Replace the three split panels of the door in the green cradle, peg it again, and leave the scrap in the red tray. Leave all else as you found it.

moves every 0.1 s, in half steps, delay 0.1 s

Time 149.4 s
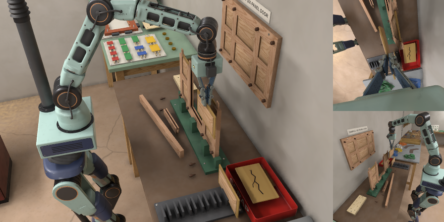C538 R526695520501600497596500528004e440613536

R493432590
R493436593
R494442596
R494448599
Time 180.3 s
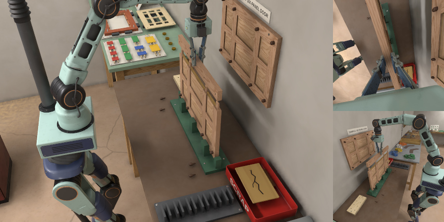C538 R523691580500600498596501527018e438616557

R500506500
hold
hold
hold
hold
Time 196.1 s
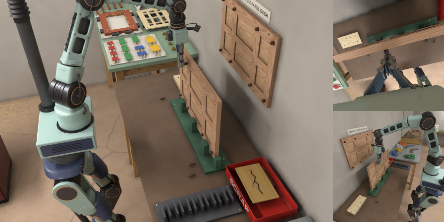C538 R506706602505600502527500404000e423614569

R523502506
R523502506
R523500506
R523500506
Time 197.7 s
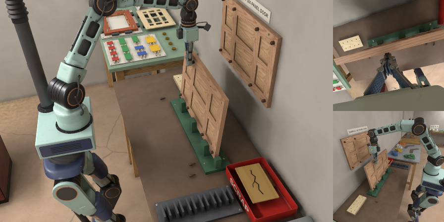C538 R515706605501600500527500404000e434623574

hold
hold
R532504508
R519502505
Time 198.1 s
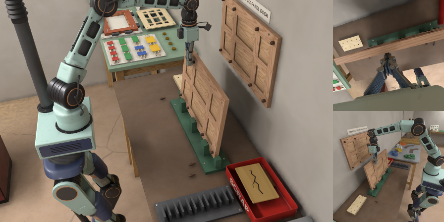C538 R515706605501600500527500404000e435623575

R504502501
R491500495e468478492
R482500493
R474500491
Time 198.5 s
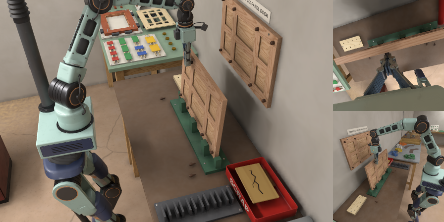C538 R512706604504600502527501404000e430619573

R469498490
R472498493
R484500494
hold
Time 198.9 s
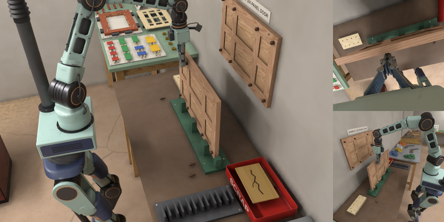C538 R507706603505600502527501404000e424615570

hold
hold
R483502499
R463506498499500502540
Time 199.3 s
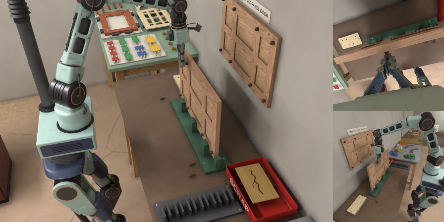C538 R506706602505600502527500404000e424615569

R439522504
R426540517
R430556535
R441568550
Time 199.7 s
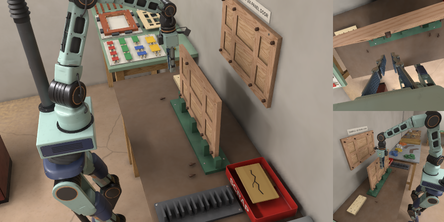C538 R493712605505600502527500404027e417611567

R456574560
R464578566
R472578565e504534558
R477580569e506540562
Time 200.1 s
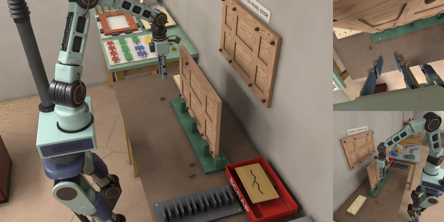C538 R484729618504600501527500404040e416615575

R481580567e509546559
R483582568e510550557
R484580567e510552554
R485582565e510556554
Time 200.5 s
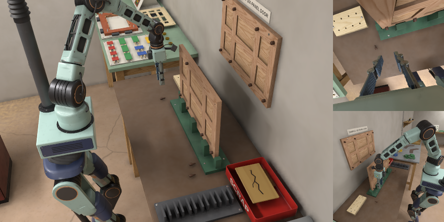C538 R480746633504600501527500404040e418625588

R486588561e511562553
R487588557e512564549
R489592548e513566544
R492588538e514564537
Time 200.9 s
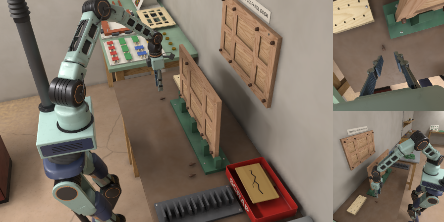C538 R477765646504600501527500404040e420639600

R498568522e511548525
R500548510
R500522503
R500506500
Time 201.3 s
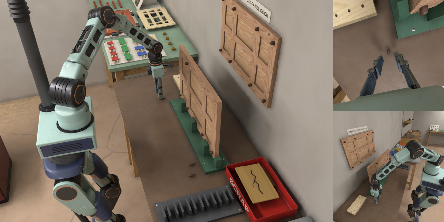C538 R476779650504600501527500404040e423651607

hold
hold
R501514498503498500488
R501528496
